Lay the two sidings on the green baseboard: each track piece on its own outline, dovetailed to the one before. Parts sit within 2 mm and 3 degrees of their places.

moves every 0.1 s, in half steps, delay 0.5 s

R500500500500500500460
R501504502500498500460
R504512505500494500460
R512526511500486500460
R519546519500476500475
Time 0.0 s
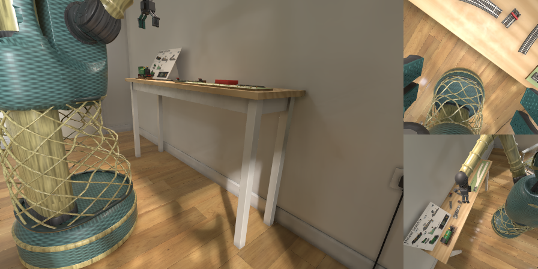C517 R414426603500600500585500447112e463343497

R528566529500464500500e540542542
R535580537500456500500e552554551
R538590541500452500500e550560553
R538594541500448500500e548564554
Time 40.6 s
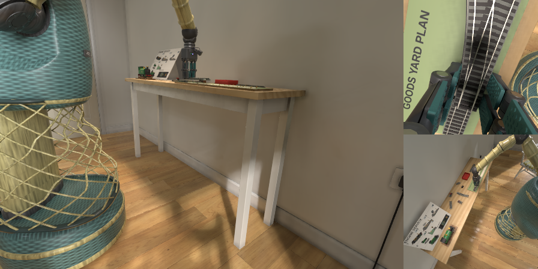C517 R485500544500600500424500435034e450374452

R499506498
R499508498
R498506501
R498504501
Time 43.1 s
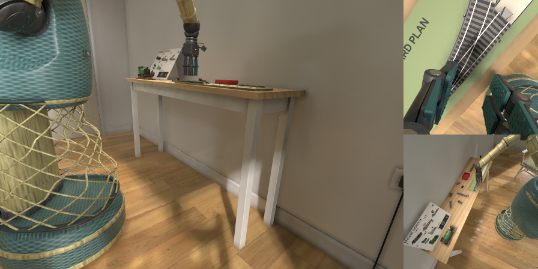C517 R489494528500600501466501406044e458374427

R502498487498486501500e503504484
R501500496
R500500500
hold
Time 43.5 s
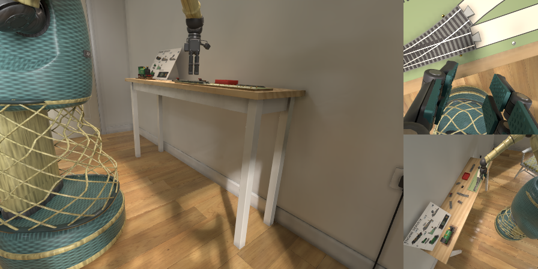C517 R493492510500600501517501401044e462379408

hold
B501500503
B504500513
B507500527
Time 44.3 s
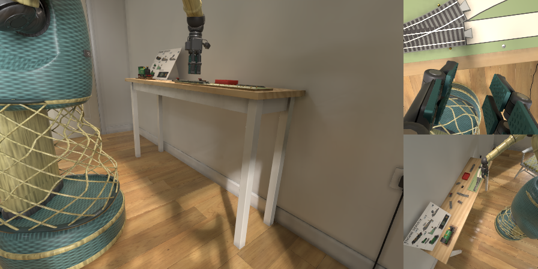C517 R494492510500600500527500404044e464379408

B521501571
B521502573
B520502572
B519501566
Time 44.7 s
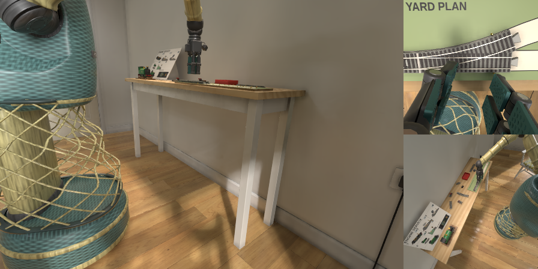C517 R492492531499600500539500408044e474379422

B517501557
R501498497502500499500 B515501550
B511501538
R499498498 B507500524
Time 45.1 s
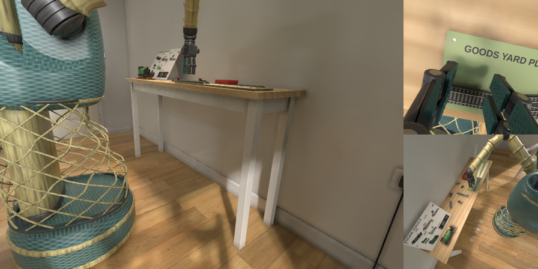C517 R482492567499600500558500419044e488379456

B503500510
R503498495
hold
hold
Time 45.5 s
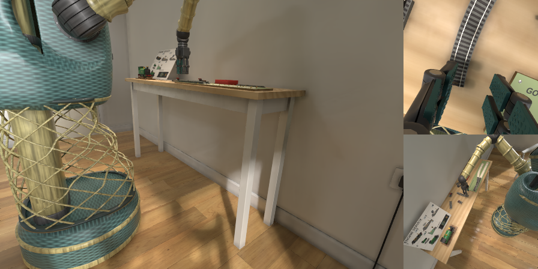C517 R470493592500600500571500430044e494379486

hold
R499516498
R501534496
R501544496
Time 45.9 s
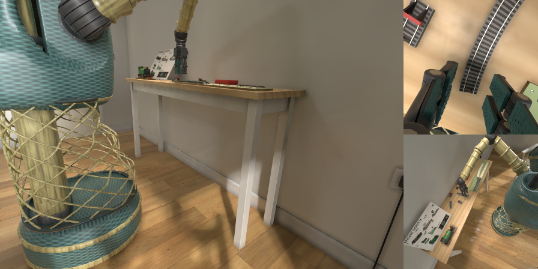C517 R468492596500600500573500432044e495379493

R501546496e508520512
R499542498e508522512
R500534500e504516511
R500518500e502508508
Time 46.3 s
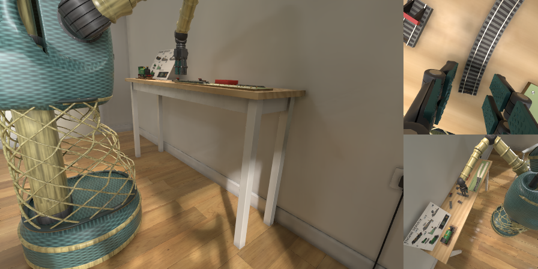C517 R468495595500600500573500432044e495380493

hold
hold
R500500500500500500460
R500500500500500500460
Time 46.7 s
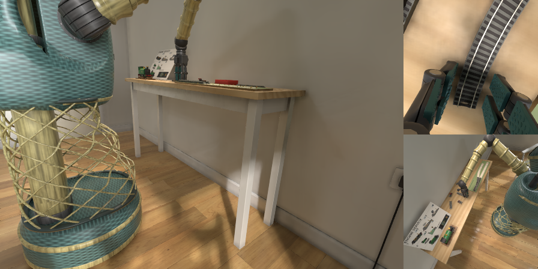C517 R468504595500600500573500432044e497384496

R500500500500500500460
hold
hold
hold
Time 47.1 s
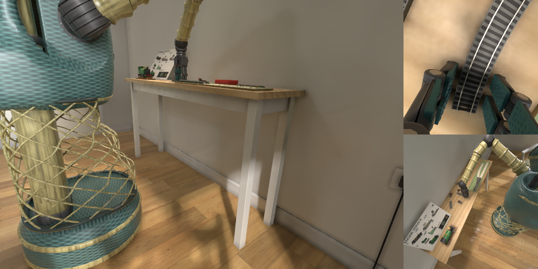C517 R468506595500600500573500432044e497385497

R498490501
R500478500
R503462495500504500500
R508452485500508500500e499476469
R521452468500516500500e504472453
R534460449500526500500e506468439
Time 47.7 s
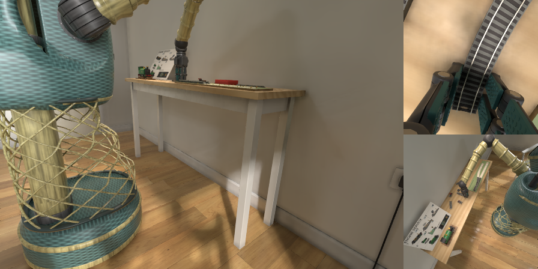C517 R468506595500600500573500432031e497385497

R547476429500536500500e509468428
R557490415498544501500e510470419
R563496407498550501500e509472415
R566500404498552501500e505472415
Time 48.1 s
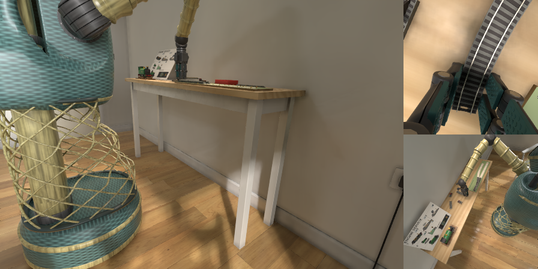C517 R469499593500600500571500430031e496381493

R568500401497552499500e502474413
R566498402499552498500e500478412
R566498402499552498500e496478413
R567498399498552501500e495482416
